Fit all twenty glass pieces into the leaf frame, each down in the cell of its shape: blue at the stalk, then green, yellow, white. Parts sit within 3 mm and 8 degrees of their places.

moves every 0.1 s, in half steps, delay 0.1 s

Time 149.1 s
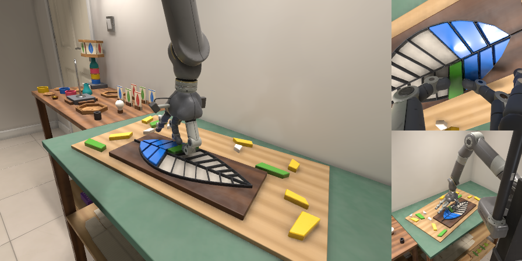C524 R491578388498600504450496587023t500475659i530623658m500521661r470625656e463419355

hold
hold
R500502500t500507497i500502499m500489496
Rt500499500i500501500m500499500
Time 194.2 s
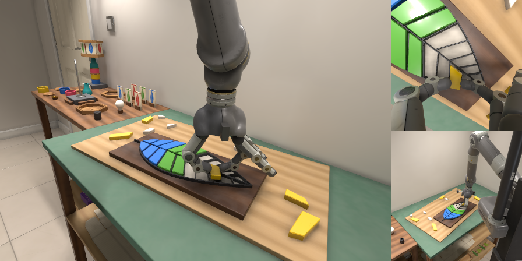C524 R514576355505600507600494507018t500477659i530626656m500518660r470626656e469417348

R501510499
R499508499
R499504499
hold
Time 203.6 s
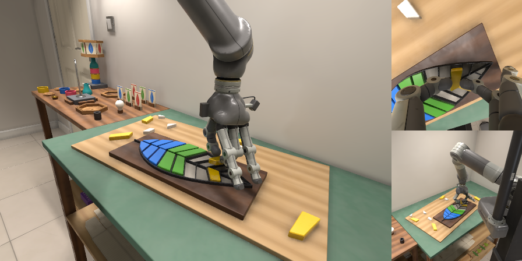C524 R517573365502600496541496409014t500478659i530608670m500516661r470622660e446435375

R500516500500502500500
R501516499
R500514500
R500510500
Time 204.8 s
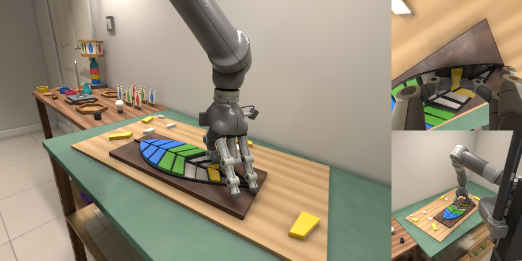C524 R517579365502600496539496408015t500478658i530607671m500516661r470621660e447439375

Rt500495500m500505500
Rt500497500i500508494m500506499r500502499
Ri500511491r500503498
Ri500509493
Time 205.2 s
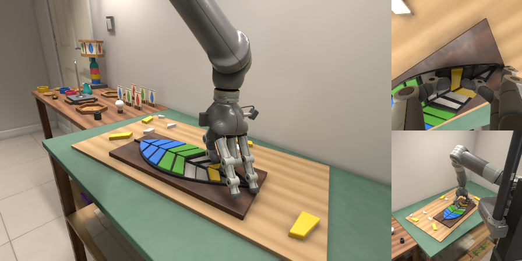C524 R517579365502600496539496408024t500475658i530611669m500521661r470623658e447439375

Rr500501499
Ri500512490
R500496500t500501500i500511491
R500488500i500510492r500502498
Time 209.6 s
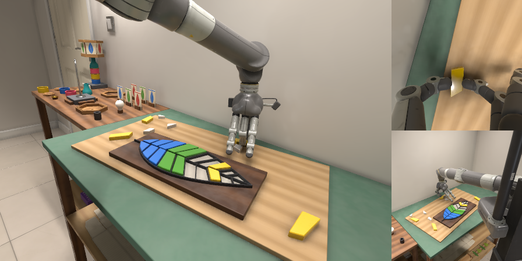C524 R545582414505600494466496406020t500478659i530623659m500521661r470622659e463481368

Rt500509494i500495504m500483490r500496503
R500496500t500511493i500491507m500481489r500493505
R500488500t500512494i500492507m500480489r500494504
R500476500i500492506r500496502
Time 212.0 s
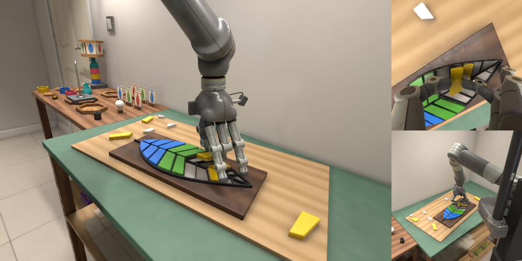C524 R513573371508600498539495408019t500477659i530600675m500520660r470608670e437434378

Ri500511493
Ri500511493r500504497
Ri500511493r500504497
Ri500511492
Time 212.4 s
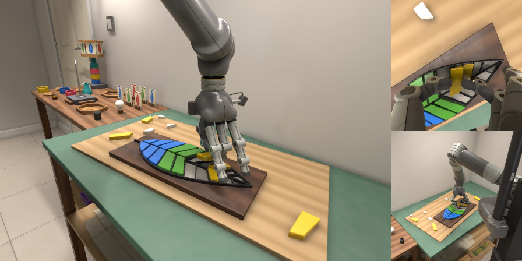C524 R513573371508600498539495408019t500477659i530609669m500520660r470608670e437434378

Ri500510492
Ri500509493
Ri500508493
hold
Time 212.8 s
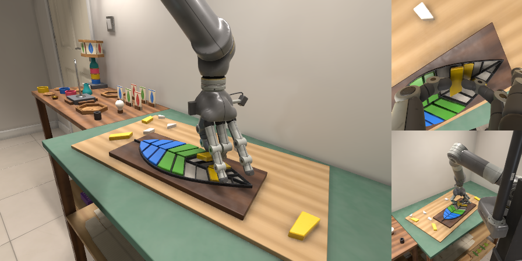C524 R513573371508600498539495408019t500477659i530621660m500520660r470609670e437434378

hold
R500504500
R499508499
R499512499
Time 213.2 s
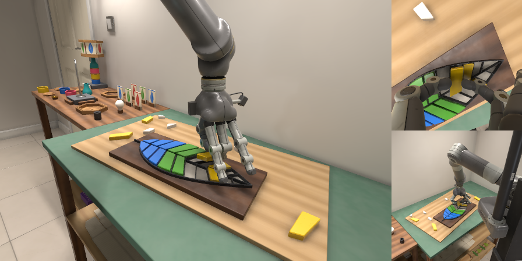C524 R513574371508600498539495408019t500477659i530627655m500520660r470609670e438435378

R499514499500498500500
R500514500
R500510500
R500508500
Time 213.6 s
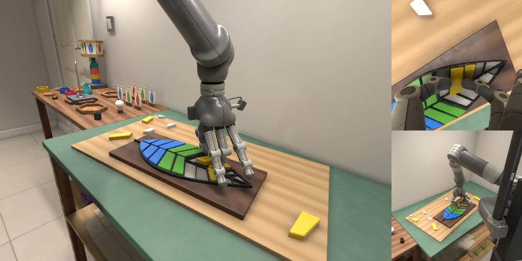C524 R513577371508600498540495408019t500477659i530627655m500520660r470609670e439437378

R500506500
hold
hold
R499500499
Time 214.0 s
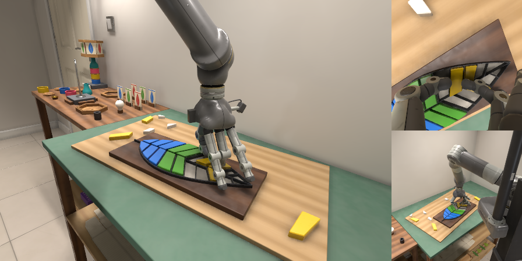C524 R513578371508600498540495408019t500477659i530627655m500520660r470609670e439437378

hold
Rt500510495m500485493r500503498
R500500500t500503498m500495498r500501499
Rt500499500m500501500r500499500
Rt500498500m500502500r500499501
Rt500497500m500503500r500498502
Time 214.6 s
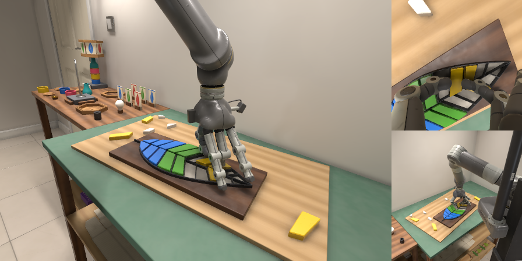C524 R513578371508600498540495408020t500477659i530627655m500520660r470608670e439437378

Rr500502499
Rr500504498
hold
R500498500
R500492500
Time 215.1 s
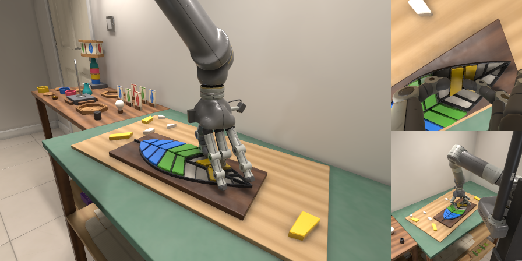C524 R513578371508600498540495408025t500475658i530627655m500522660r470609669e439437378

R499482501i500499501r500507495
R492474509500498500500r500506496
R484468523500494500500t500501500r500512491
R467464546499488501500i500499501r500510492
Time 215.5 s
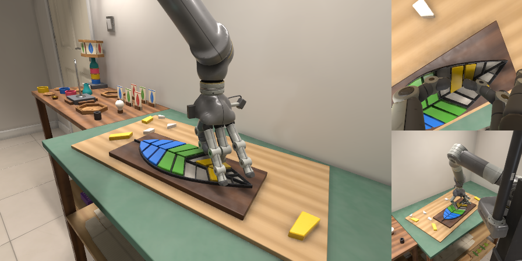C524 R511573373508600498541495409025t500474658i530626656m500523661r470614666e436433378

R454466566500484503500t500501499
R441476582500480503500r500505496
R435486592500478503500e437498514
R432494598500476503500e438508516
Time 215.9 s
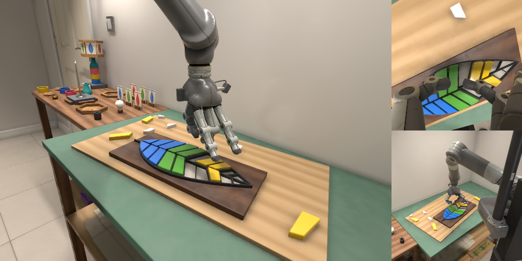C524 R502567386507600499551495414024t500475658i530625656m500523661r470623659e427429379

R430500597500476503500
R432500598500476503500
R430500597500476503500
R430502597502476504500
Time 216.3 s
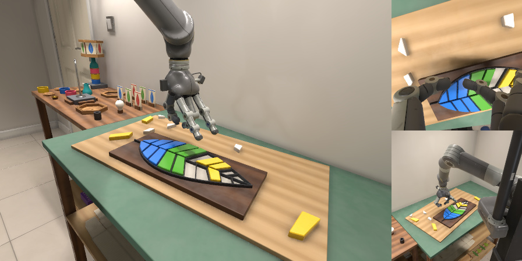C524 R485567410505600500568496426024t500476658i530625657m500523661r470624657e411432383

R433502597502476504500
R433502597500476503500e465530511
R430504597500478503500e466538512
R429510598500478503500
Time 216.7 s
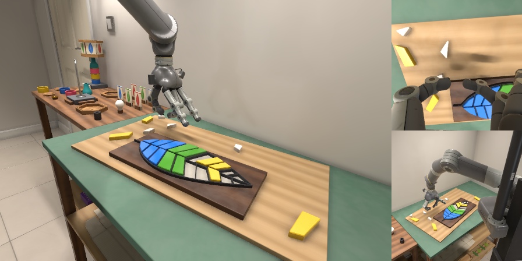C524 R469567432503600500580498440024t500476658i530625657m500523661r470624657e404439385

R435514595500476503500
R441518585500478503500
R450520573500482503500
R465518552503488503500
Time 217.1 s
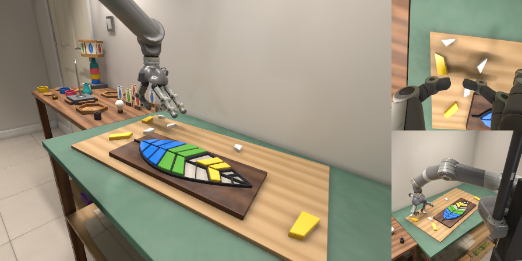C524 R455571452501600499589499455024t500476658i530625657m500523661r470624657e402450387

R480514530503494503500
R490506513501496501500
hold
hold
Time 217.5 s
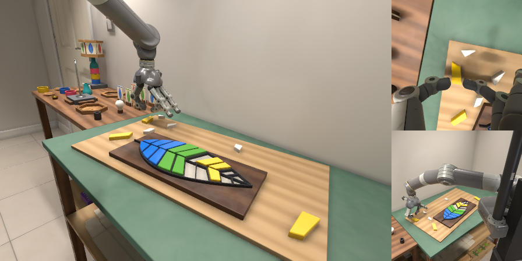C524 R451573458500600499591500459024t500476658i530625657m500523661r470624657e403454388

hold
hold
hold
hold
hold
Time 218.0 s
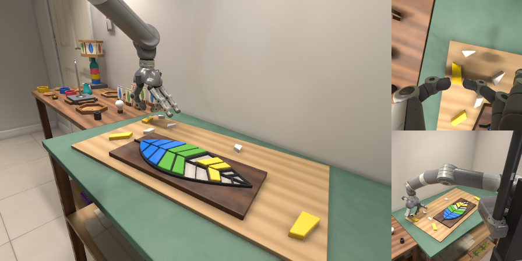C524 R451573458500600500591500459024t500476658i530625657m500523661r470624657e403453388

hold
R500506500
R501514499
R501522499
R501524499
R500526497
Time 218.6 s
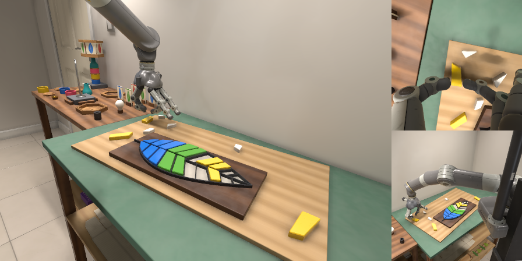C524 R451577458500600500591500459024t500476658i530625657m500523661r470624657e404457388

R500526500
R500520500
R501514499
hold
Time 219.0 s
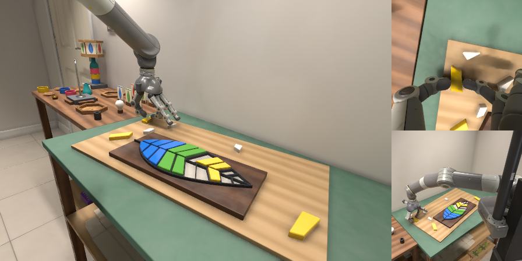C524 R451581458500600499591500459024t500476658i530625657m500523661r470624657e405460388

R500500500
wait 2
Rt500505500m500494499
hold
Rm500495500
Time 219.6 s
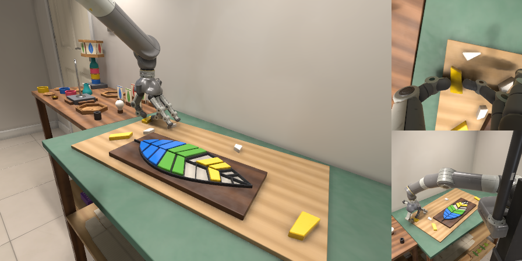C524 R451582458500600500591500459022t500476658i530625657m500522660r470624657e405460388

Rt500501499i500499501m500496498
Rt500505496i500495504m500489494r500496503
Rt500509494i500493506m500482490r500493506
R500496500t500511494i500493506m500481489r500492506
R500488500t500512494i500492506m500480489r500492506
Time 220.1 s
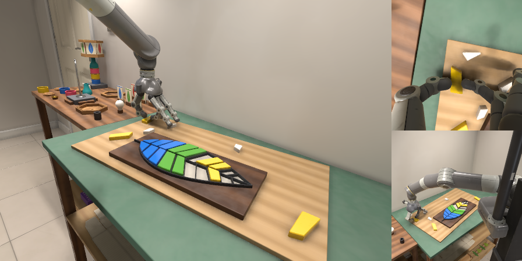C524 R451582458500600500591500459019t500477658i530620661m500520660r470621660e405460388

R500478500i500492506r500492506
R500468500i500492506r500492505e489480497
R503460491500498500500t500513493i500492505r500492505
R508458483i500492505r500492505
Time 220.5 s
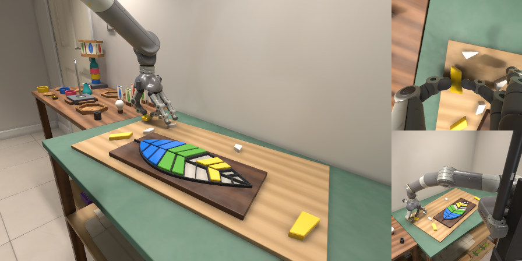C524 R451577458500600500591500460019t500477658i530611668m500519660r470610668e403455388

R519462466500496500500i500494504r500492505
R531470444499494499500i500493504r500492505
R542472424499492499500i500496502r500491504
R550470410499490499500
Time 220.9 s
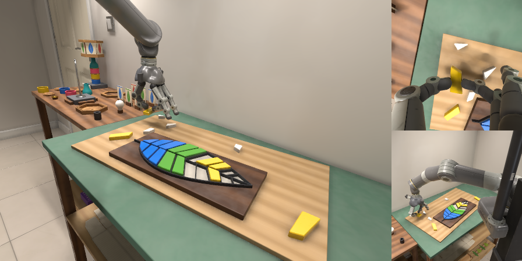C524 R456569448501600500593499463019t500477659i530602674m500519660r470601674e403442386

R555476401499490499500i500498501r500495502e518436481
R554490400499490499500e526450484
R555498401499488499500e535458484
R555498404499488499500
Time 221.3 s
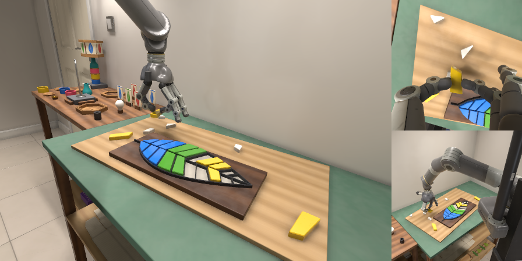C524 R468565427502600501596498471019t500477659i530599675m500519660r470595676e409429382

R554498402499490499500
R554500402499490499500
R555500401499490499500
R554500402497490500500
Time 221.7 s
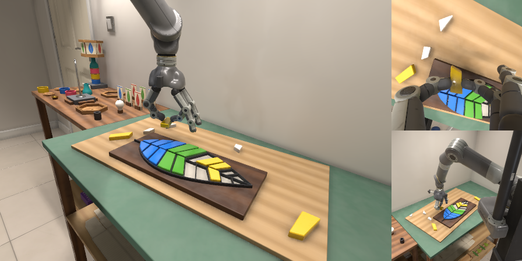C524 R480565405503600501598497480019t500477659i530599675m500519660r470594676e422420376

R554500402499490499500e560478474
R554502402499490499500e563480471
R554508402499490499500e571484466
R554516402499490499500e578490461
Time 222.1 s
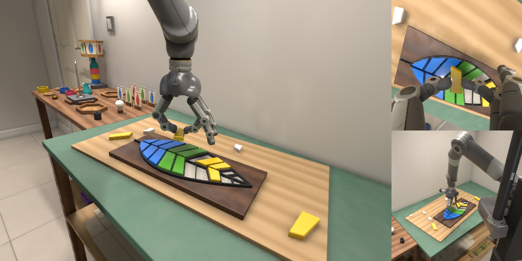C524 R491565386504600500599496487019t500477659i530599675m500519660r470594676e432416371

R553522407499490499500e578498461
R546524417500492500500e573504461
R534522435500494500500e559508467
R523518458500496500500e540508478
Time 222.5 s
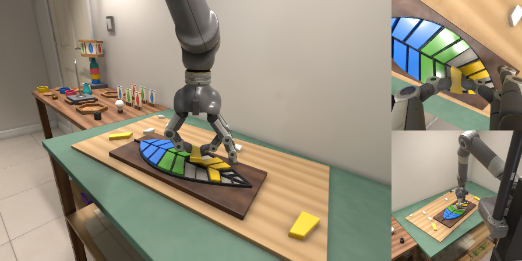C524 R503570365504600500600496494019t500477659i530599675m500519660r470594676e450416362

R512512478
hold
R500500500499500499500
hold
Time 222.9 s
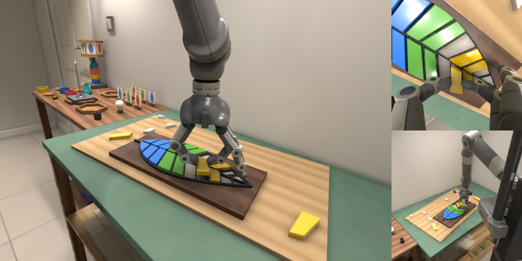C524 R506573359504600500600496496019t500477659i530599675m500519660r470594676e456417359

hold
Ri500510494r500512494
Ri500511493
Ri500511493r500511494
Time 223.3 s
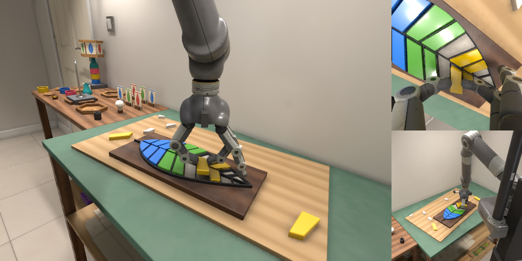C524 R506573360505600500600495496019t500477659i530601674m500519660r470597675e455417360

Ri500511493r500511493
Ri500511492r500511493
Ri500510492r500511492
Ri500507494r500510492
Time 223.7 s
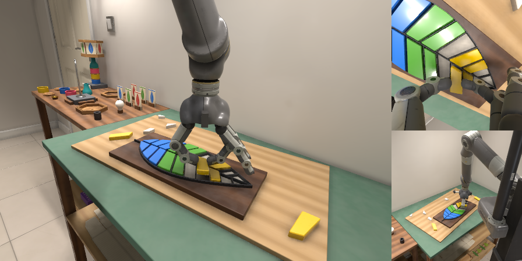C524 R506573360505600500600495496019t500477659i530617663m500519660r470614665e455417360

Ri500508493r500509492
hold
hold
R500504497501498501500
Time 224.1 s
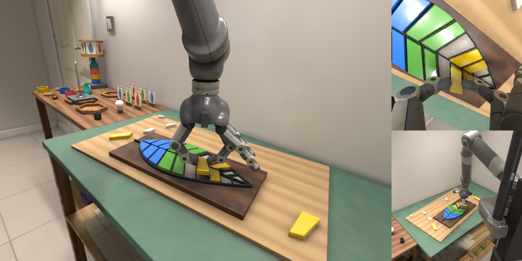C524 R506573360505600500600495496019t500477659i530626656m500519660r470624657e455417360

R500510497
R501512499500498503500
R500514500500498503500
R500512500500500503500
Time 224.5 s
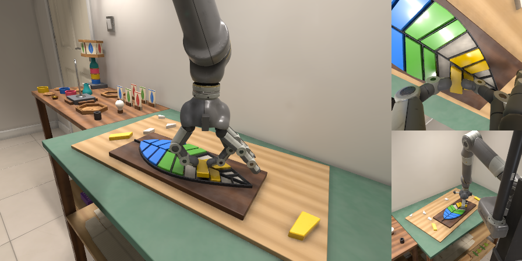C524 R506575359503600500600497498019t500477659i530626655m500519660r470624656e457418359

R500510500
R500508500
R500506500
R499504499
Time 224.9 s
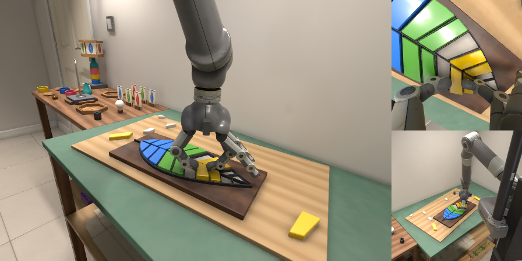C524 R506577360502600500600498498019t500478658i530626655m500519660r470624656e459421359

hold
hold
Rt500507497m500489495r500500501
Rt500500501m500499500r500499500
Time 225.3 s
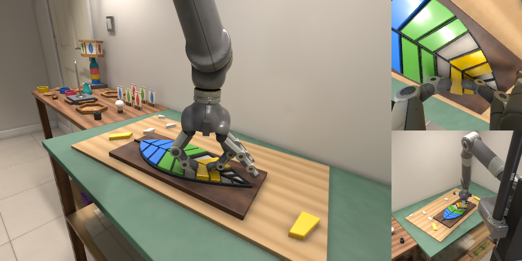C524 R506577360502600500600498498019t500478658i530626655m500520661r470625656e459421359

Rt500498500m500501500r500499500
Rt500497500m500503500
Rt500495500m500505500
Rt500497500m500504500
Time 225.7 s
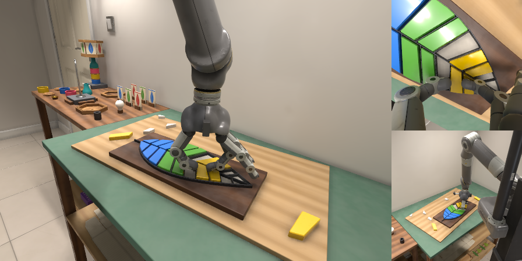C524 R506578359502600500600498498022t500476658i530626655m500521660r470623657e459421359

Rt500498500m500504500
hold
R500496500m500502501
R500488500
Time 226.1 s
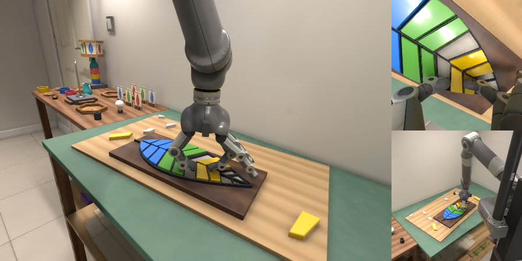C524 R506578359502600500600498498028t500474658i530626655m500524660r470623657e459421359

R507478496500502500500i500499500
R515470490500506500500i500499501m500499500r500501500
R530468477500512500500i500499501m500499499
R553470462500522500500t500501499r500500501
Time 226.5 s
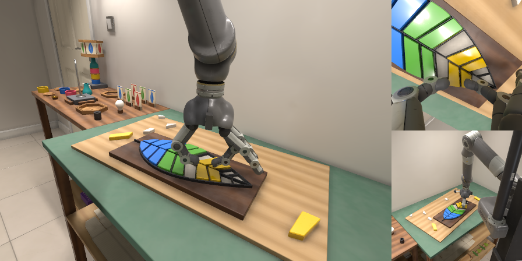C524 R508572358502600500600498494029t500473658i530626656m500525661r470625656e458418358

R571478449501530501500
R580492438500534503500t500501500
R587500434499536501500e543538486
R587502434500536500500e546542483
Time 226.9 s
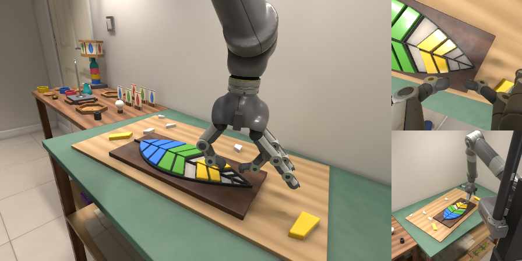C524 R524569346501600500596499471027t500474658i530625656m500524660r470624657e463419354

R587504434500536500500
R589508433500538500500r500501499
R585514437501536499500
R574516446501530499500
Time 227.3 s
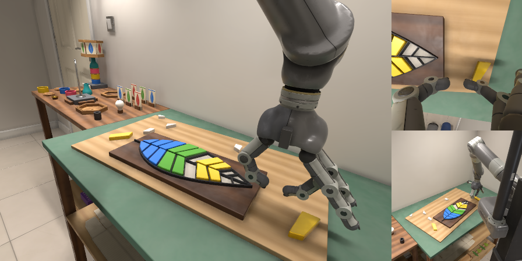C524 R544570331500600500583500445027t500474658i530625656m500524660r470625657e475430350

R555512459500524500500
R536510474500516500500
R521506487500508497500
hold
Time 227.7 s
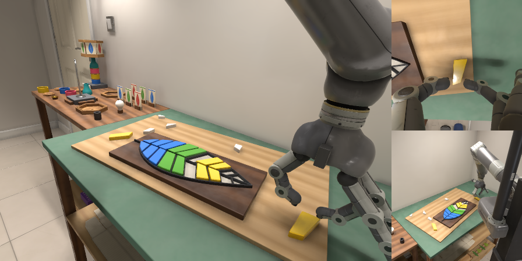C524 R555573323499600500573501432027t500474658i530625656m500524660r470625656e483439344

R500500500
hold
R500500500
hold
hold
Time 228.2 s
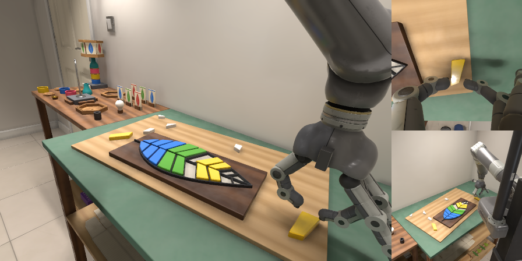C524 R555573323500600500573500432027t500474658i530625656m500524660r470625656e483440344

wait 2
R501506501
R501514501
R501520501500502500500
R501524501
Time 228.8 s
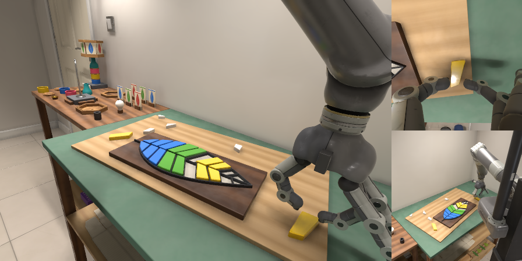C524 R555576323500600500573500431027t500474658i530625656m500524660r470625656e484442344

R500526500
R501526499
R500520497
R499514499
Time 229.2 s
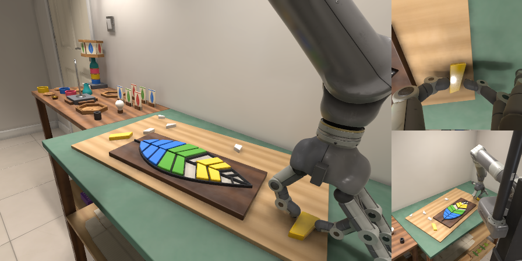C524 R556581323500600500572500431027t500474658i530625656m500524660r470625656e485445343

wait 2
R500500500
hold
Rt500504500m500496500
Rt500505500m500495500
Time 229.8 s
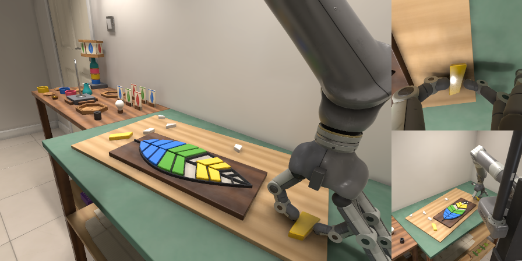C524 R556582323500600500572500431026t500475658i530625656m500523660r470625656e485446343

Rm500495500
Rt500499500m500499500
Rt500503497i500497503m500492496r500497503
Rt500507495i500493506m500486492r500493506
Rt500511493i500493506m500481489r500493506
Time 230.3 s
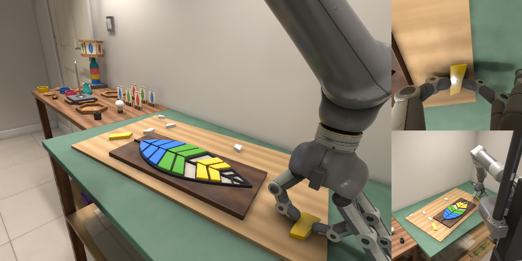C524 R556582323500600500572500431022t500476658i530625657m500521660r470625657e485446343

R500492500i500492506r500492506
R500482500t500512494i500492506m500480490r500492506
R500470500i500492506r500492506e493486507
R499462501i500492505r500492505
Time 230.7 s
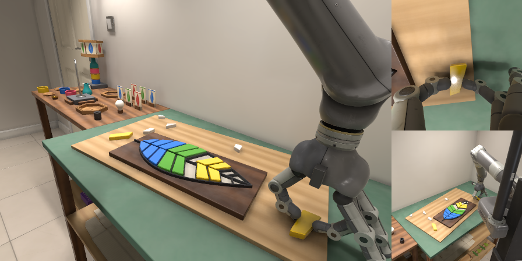C524 R556581323500600500572500431022t500476658i530615665m500521660r470615665e485445343

R492460509500502500500i500492505r500492505
R482460519i500492505r500492505
R466466539499506501500t500513493i500492505r500492505
R449472557499508501500i500492504r500493504
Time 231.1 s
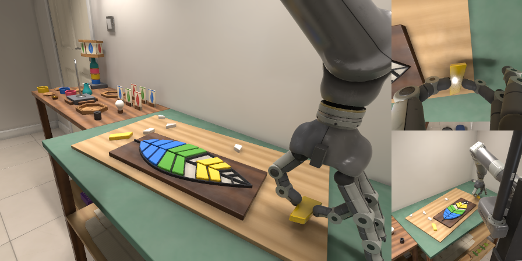C524 R554572325501600500572500430021t500476659i530605671m500521661r470605671e481438346

R437478570497508500500
R430482577499510499500
R424490580499512499500i500497501r500498501e429478557
R424498580497510500500e429490557
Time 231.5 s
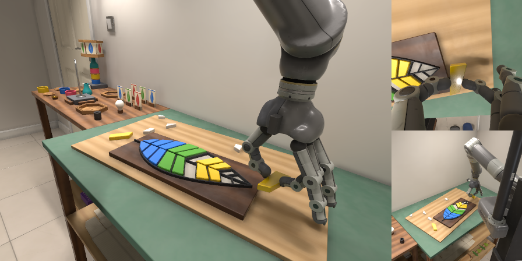C524 R538567342501600499566498425021t500476658i530597675m500521661r470599675e465429359

R426502581499510501500e429494551
R427504580500510500500
R426508578499510499500
R427514580497510500500
